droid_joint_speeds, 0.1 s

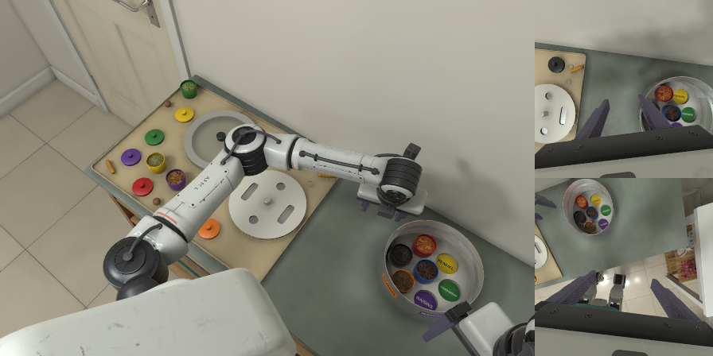R joints 119 31 -79 88 -64 115 -114, 416 -145 1155, 0 0 -100, 0 -100 0, 128. L joints 88 30 -79 82 71 -100 90, 580 202 935, 20 17 -97, 66 -75 1, 68. Torso joints 316. Base. Camera 155 -80 1808, 22 48 -85, 89 -46 -3

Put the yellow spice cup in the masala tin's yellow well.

[0.00, -0.01, 0.00, -0.01, 0.00, 0.00, 0.00, 0.00, -0.17, 0.73, 0.11, 0.88, 0.04, -0.05, 0.30, 0.47, -0.002, 0.000, 0.000, 0.00]
